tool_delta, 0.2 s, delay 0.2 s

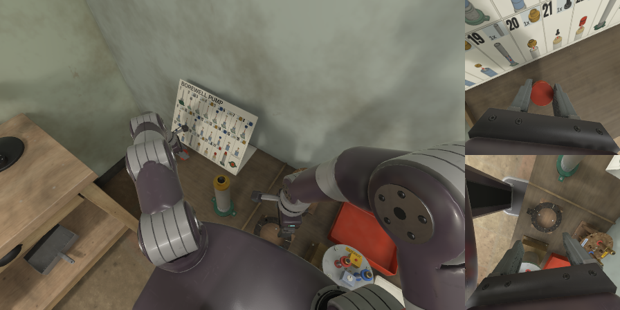R 148 643 198, 0 100 0, 3 0 100, 78. L -237 878 603, 32 94 13, 36 0 -93, 42. Base. Head 24 56. Camera 936, 0 83 56, 100 0 0

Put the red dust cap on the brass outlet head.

R500499500500500500500 L535566437499500501496 B500500500
